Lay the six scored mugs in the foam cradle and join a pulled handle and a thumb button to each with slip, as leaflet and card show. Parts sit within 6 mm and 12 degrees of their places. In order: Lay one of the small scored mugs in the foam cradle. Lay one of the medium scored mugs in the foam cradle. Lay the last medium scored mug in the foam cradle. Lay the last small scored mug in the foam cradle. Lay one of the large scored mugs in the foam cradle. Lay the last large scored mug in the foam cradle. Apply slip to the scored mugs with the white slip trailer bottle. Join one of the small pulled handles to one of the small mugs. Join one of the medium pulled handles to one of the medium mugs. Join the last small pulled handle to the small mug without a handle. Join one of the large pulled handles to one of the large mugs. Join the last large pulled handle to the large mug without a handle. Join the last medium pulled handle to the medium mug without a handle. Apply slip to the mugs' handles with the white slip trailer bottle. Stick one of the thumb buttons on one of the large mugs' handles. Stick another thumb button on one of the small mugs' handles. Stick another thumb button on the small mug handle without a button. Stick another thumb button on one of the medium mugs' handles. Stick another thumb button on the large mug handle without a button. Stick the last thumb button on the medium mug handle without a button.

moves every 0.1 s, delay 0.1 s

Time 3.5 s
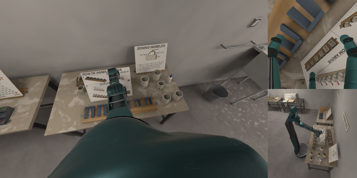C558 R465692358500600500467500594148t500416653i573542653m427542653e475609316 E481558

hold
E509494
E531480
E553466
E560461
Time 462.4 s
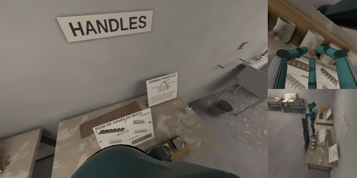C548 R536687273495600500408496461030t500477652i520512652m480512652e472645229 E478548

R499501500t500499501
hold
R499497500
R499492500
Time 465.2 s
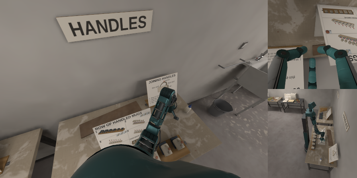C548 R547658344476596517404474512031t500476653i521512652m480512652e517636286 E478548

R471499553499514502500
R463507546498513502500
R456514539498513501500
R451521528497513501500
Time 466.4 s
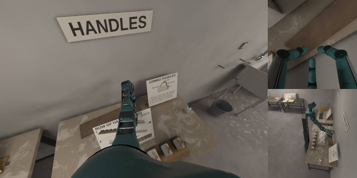C548 R487685371484598515428478565031t500476653i521512652m480512652e490622308 E478548

R448525480496519501500
R449522476495521500500
R449518472493523500500
R453514470492524499500
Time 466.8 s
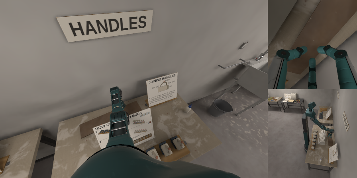C548 R464696361489599512450484585031t500476653i521512652m480512652e479621307 E478548

R457511468492524498500
R462509468492522498500
R468507469492520498500
R474507473494518499500
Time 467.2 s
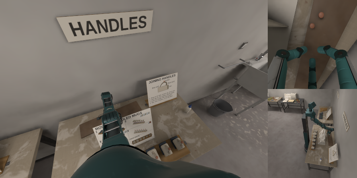C548 R446701346496600503482496598031t500476653i521512652m480512652e470620306 E478548

R480508477496514499500
R487508484499509501500
R492507492502505502500
R497505496
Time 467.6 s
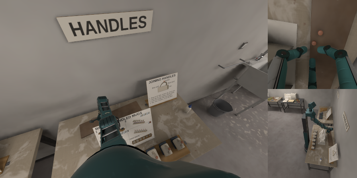C548 R438705338497600500501500600031t500476653i521512652m480512652e467623301 E478548

hold
hold
R497504502501499501500t500502500i498499500m502499500
R494508502503498501500t500504499i496498499m503498499
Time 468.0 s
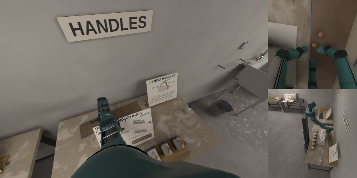C548 R437706337496600501502499600031t500476653i521512652m480512652e467625299 E478548

R494511501503498501500t500502500i498499500m501499500
R496513500502498501500
R498513501502499501500
R500512501
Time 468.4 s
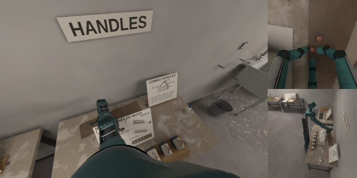C548 R435711338495600504499495600026t500479653i518511652m481511652e465623301 E478548

R501510500501500501500
R500507500
R500505500501500500500
R500502501501500500500
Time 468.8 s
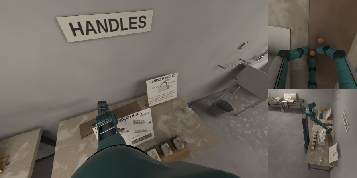C548 R435715338494600506499494600026t500478653i519511652m481511652e463618304 E478548

R500501500e501504497
Re502504497
hold
hold
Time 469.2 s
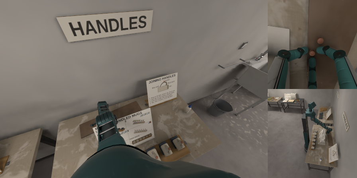C548 R435715338494600507499493600026t500478653i519511652m481511652e463618304 E478548

Rt500506500i496498500m504498500
hold
Rt500506500i496498500
Rt500506500i496497500m504498500
Rt500506500i496498500m504498500
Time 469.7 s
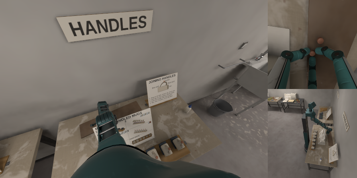C548 R435715338494600507499493600017t500485653i515509652m485509652e463618304 E478548

Rt500506500i496497500m504498500
Rt500502499i498499499m501499499
Rt500504497i494497496m505497497
Rt500507496i491495495m509495495
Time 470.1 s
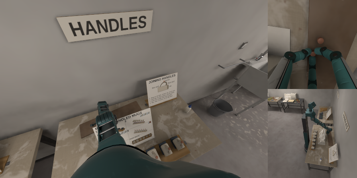C548 R435715338494600507499493600012t500488653i513508653m486508653e463618304 E478548

hold
hold
Rt500506497
hold
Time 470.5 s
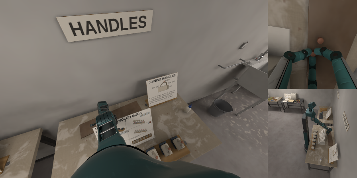C548 R435715338494600507499493600010t500489652i512507652m487508652e463618304 E478548

hold
R499495501
R498488501498501499500
R495478501498502498500
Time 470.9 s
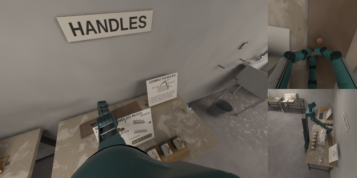C548 R435714338494600506499494600010t500489652i512507652m487508652e464620302 E478548

R489469501498505498500
R477463496498511496500
R465459493498516494500
R459461487498519494500
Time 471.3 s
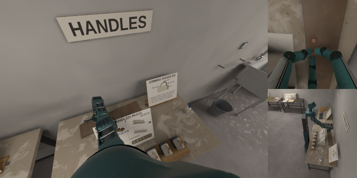C548 R427699337499600504511496599010t500489652i512507652m487508652e463623299 E478548

R459466481498520495500
R465474473499520497500
R472479467500520499500
R481483461502519501500
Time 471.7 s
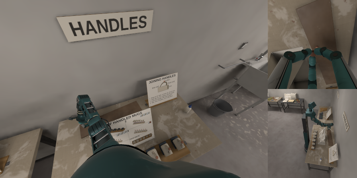C548 R411686327507600501540496592010t500489652i512507652m487508652e456623294 E478548

R487484458503518503500
R489481456503518503500
R489478457502518503500
R488478462501516503500
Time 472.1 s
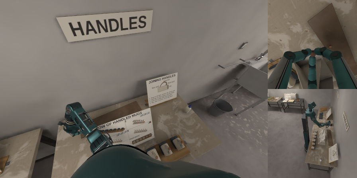C548 R404677309504600504563494577010t500489652i512507652m487508652e459635279 E478548

R488480467501515503500
R491484472500513503500
R495487478500510502500
R498492487500505501500
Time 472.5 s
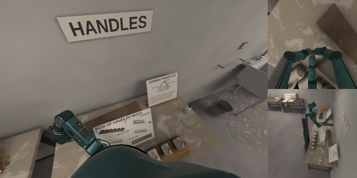C548 R400669295500600505579497562010t500489652i512507652m487508652e461639270 E478548

hold
hold
R500501501500500500500
B499500499
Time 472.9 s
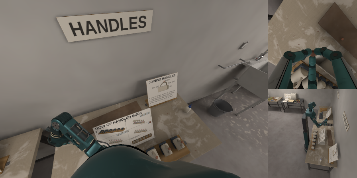C548 R399667293500600505580497560010t500489652i512507652m487508652e461640268 E478548

B494500493
B483500482
B471501469
R503498497 B460502457
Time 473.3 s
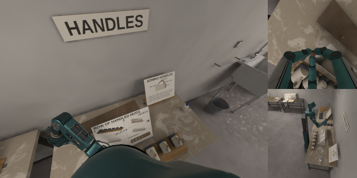C549 R400668292500600505580497560010t500489652i512507652m487508652e461640267 E478548

B451502448
B443503441
B439504435
R499500500500501500500 B437504433
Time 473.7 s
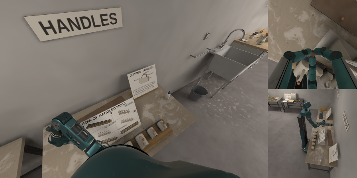C548 R399667293500600505580497560010t500489652i512507652m487508652e459640270 E478548

R499500500 B438504435
Ri491496496m508496496 B440504437
Ri491496496m508496496 B445503443
Ri491497496m508496496 B453502452
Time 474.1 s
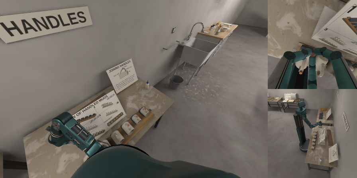C548 R399667294500600505581497559010t500489652i512507652m487508652e459640270 E478548

Ri491497496m508496496 B463502460
Ri491497496m508496496 B473501471
Ri491497496m508496496 B485501485
R497502502i491497496m508496496
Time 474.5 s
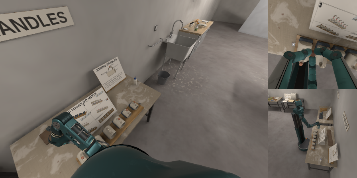C548 R399667294500600505581497559010t500489652i512507652m487508652e461640270 E478548

Ri491497496m508496496
Ri491497496m508496496
R500500500500499500500i491497496m508496496
Ri491497496m508496496
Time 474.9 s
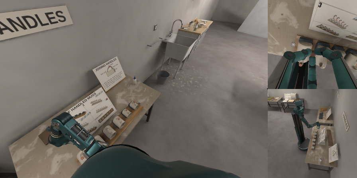C548 R399668293500600505581497559010t500489652i512507652m487508652e462640267 E478548

Ri491497496m508496496
Ri491497496m508496496
R500500501i491497496m508496496
Ri491497496m508496496
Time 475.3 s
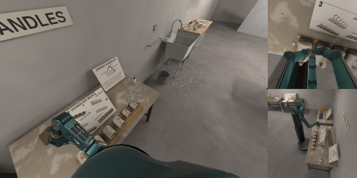C548 R399668293500600505580497560010t500489652i512507652m487508652e461640268 E478548

Ri491497496m508496496
R505501499500501500500i491497496m508496496
R516503499500503500500i491497496m508496496
R528507499501506499500i491497496m509496496
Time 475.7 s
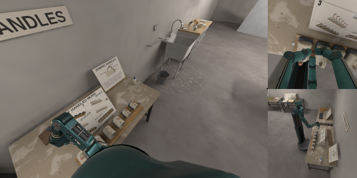C548 R401668293500600505581497559010t500489652i512507652m487508652e462640267 E478548

R540510499501508499500i491497496m509496496
R547511498501510499500i491497496m509496496
R548508497502510499500i491497496m508497496
R544505497502509499500i491497495m508497495
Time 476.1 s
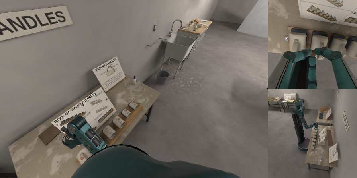C548 R419672292502600506588496548010t500489652i512507652m487507652e475646261 E478548

R538505496501508499500i491497495m508497495
R528508497501507498500t500505497i491497495m508497496
R516513500501504498500i491497496m508497496
R507513501i491497496m508497496
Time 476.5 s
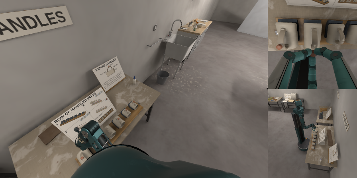C548 R434675291504600508593494537010t500489652i512507652m487508651e487649253 E478548

R503507501i491497496m508497496
Ri491497496m508497497
R500499500500501500500i491497496m508497497
Ri491497496m508497497
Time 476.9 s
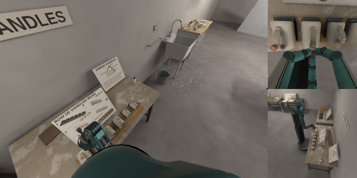C548 R435678291504600508593493537010t500489652i512507652m487508651e489649250 E478548

R499500500i491497496m509496496
R498503502i491497496m509496496
R496510506501500498500i491497496m508496496
R495513507501500497500i491497496m508497496
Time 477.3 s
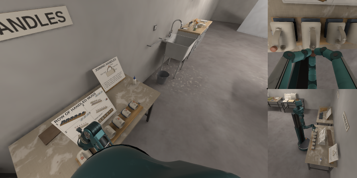C548 R435679292505600508593493536010t500489652i512507652m487507652e489649251 E478548

R497510504i491497496m508497496
R499506501i491497496m508497496
R500504500i491497496m508497496
R501503500i491497496m508497496
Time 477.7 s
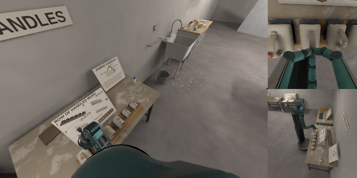C548 R434683294507599509593490536010t500489652i512507652m487507652e488649251 E478548

R501502500i491497496m508497496
Rt500505498i491497496m508497496
Ri491497496m508497496
Ri491497496m508497497
R500500500i491497496m508497497
Ri491497496m508497497
Ri491497496m509496496
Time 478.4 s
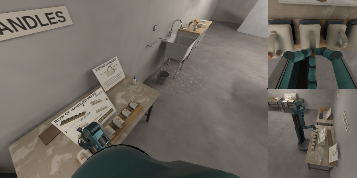C548 R434683294507599509593490536010t500489652i512507652m487508652e488649251 E478548

Ri491497496m509496496
R500500500i491497496m509496496
Ri491497496m508497496
Ri491497496m508497496
Ri491497496m508497496
Rt500504498i493498497m506497497
Rt500501499i498499499m502499499
Rt500499500i501500500m499500500
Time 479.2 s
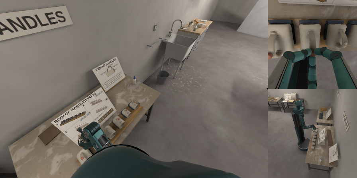C548 R434683294507599509593490536010t500489652i512507652m487508652e488649251 E478548

Rt500499500i501501500m499501500
Rt500498500i502501500m498501500
Rt500497500i502501500m498501500
Rt500493500i505503500m495503500
Rt500491500i506503500m494504500
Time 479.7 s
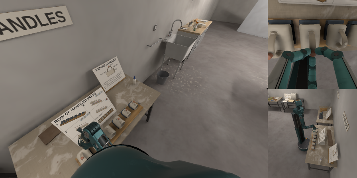C548 R434683294507599509593490536016t500486652i515508652m485509652e488649251 E478548

Rt500492500m496502500
hold
hold
R500501500
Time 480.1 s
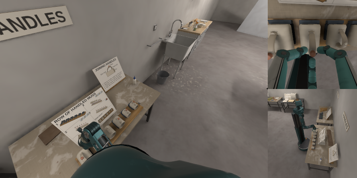C548 R434683294507599509593490536030t500476652i520512652m480512652e488649251 E478548

R501502500
R502500500
R502498500
R501493500
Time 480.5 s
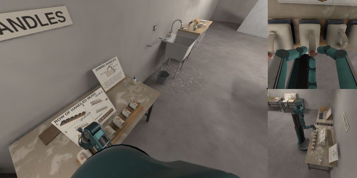C548 R434683294507599509593490536030t500476652i520512652m480512652e489649251 E478548

R500488500
R500483500
R500481500
R500483500
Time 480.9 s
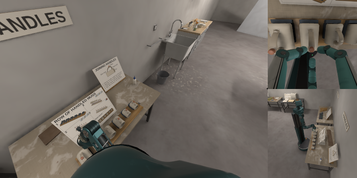C548 R434677294507599509593490536030t500476652i520512652m480512652e487649252 E478548

R500487500
R500493500
R500497500
hold
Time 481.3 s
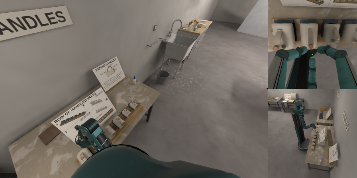C548 R434672294507599509593490536030t500476652i520512652m480512652e485649255 E478548

hold
R497493500500499500500
R494487500
R486493500500497498500
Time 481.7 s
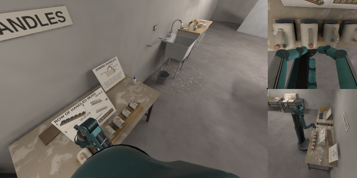C548 R433670294507599509593490537030t500476652i520512652m480512652e484648255 E478548

R479502500499495496500
R477504499499495495500
R480502499499496496500
R488501499499497499500
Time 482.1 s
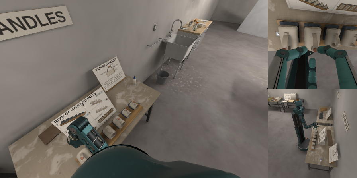C548 R425670293512599509589485543030t500476652i520512652m480512652e477647260 E478548

R497500500
hold
hold
hold
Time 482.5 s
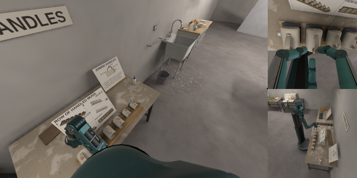C548 R423670293512599508588485544030t500476652i520512652m480512652e475646261 E478548

hold
hold
R499501500
hold
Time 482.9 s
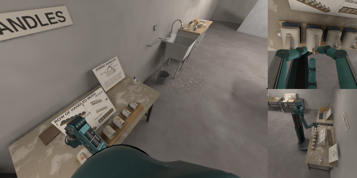C548 R423670293512599508588485544030t500476652i520512652m480512652e475646261 E478548

hold
hold
B501500504
B504500517
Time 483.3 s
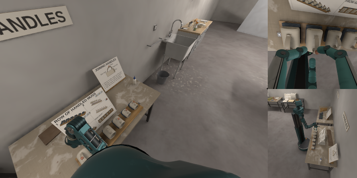C548 R423671294512599508588485544030t500476652i520512652m480512652e475646261 E478548

R500500500 B509500534
R499500500 B513501547
B516501554
B517501557
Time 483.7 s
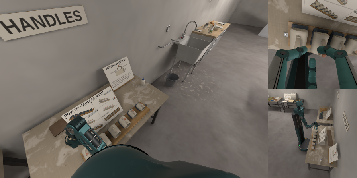C548 R423670293512599508588486544030t500476652i520512652m480512652e476646261 E478548

B516501554
B513500547
B509500535
B504500521
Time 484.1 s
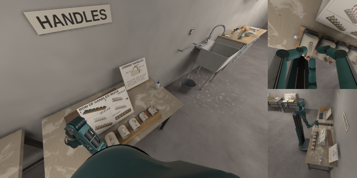C548 R423671293512599508588485544030t500476652i520512652m480512652e476646260 E478548

B504500509
R502500500 B512500508
B525500513
B538500515
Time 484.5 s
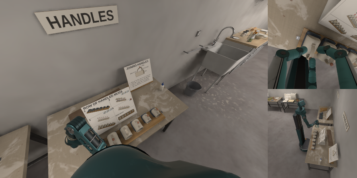C548 R423670294512599509588485544030t500476652i520512652m480512652e475646262 E478548

B549500517
R497502505 B556500521
B560501524
B561501525
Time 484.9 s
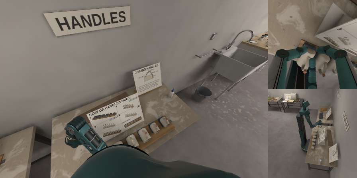C548 R423671293512599508588485544030t500476652i520512652m480512652e477646257 E478548

B558500524
B552500522
B544500520
B532500515
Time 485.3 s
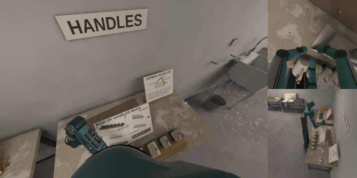C548 R423671293512599508588485544030t500476652i520512652m480512652e476646258 E478548

B519499509
R502498496501500500500
hold
hold
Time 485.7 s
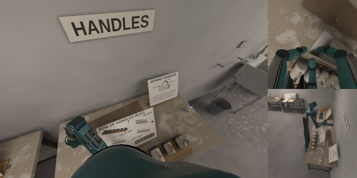C548 R423671293513599508588485544030t500476652i520512652m480512652e475646260 E478548

hold
R499501502
hold
hold
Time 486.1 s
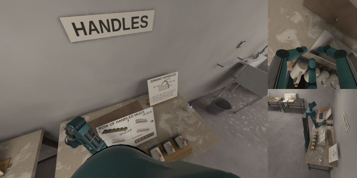C548 R423671293512599509588485544030t500476652i520512652m480512652e475646261 E478548

hold
R499505506500495500500 B500500500
R496511516500489500500
R491518529499483499500
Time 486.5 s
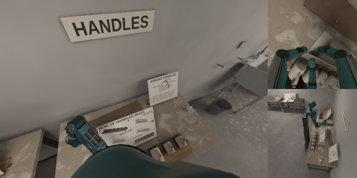C548 R423672296512599509586485549030t500476652i520512652m480512652e474646262 E478548

R488523538498478498500
R488525542496475498500
R491526542495474499500
R498527538496475501500
